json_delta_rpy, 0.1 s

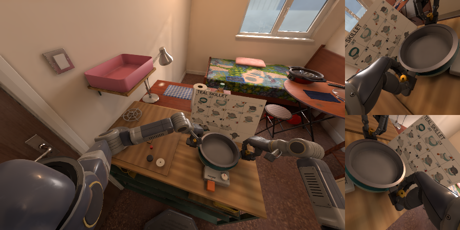R 521 -269 107, 0 0 -100, 79 62 0, 17, tips 15 30 124, 24 61 125, 6 62 125, -10 41 57, -21 40 52. L 515 12 106, 0 1 -100, -79 62 1, 17, tips 17 -29 124, 24 -60 125, 6 -61 126, -10 -41 57, -22 -41 52. Base. Camera 112 24 675, 69 21 -69, 30 -96 0

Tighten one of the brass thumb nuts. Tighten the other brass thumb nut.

{"right": {"rotation": {"roll": 0.2, "pitch": 0.0, "yaw": -9.4}, "grip": 0.02}, "left": {"position": {"x": 0.3, "y": 0.2, "z": 0.1}, "rotation": {"roll": 0.0, "pitch": -0.1, "yaw": -9.2}, "grip": 0.02, "thumb": {"thumb_x": -0.9, "thumb_y": -0.2, "thumb_z": -0.1}}}
